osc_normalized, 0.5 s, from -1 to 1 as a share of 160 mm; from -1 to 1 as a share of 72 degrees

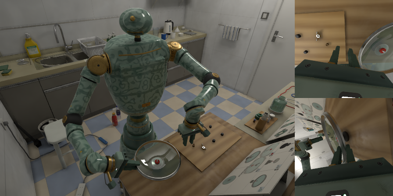R 473 -217 81, 9 86 -51, -2 -51 -86, 15. L 496 62 115, 0 0 -100, -11 -99 0, 27. Base. Camera 916 -379 771, -74 37 -56, 46 89 -1

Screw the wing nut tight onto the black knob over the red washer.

[0.000, 0.000, 0.000, 0.000, 0.000, 0.000, 0.99, 0.041, 0.617, -0.124, -0.003, -0.001, -0.032, 0.51, 0.000, 0.000, 0.000]
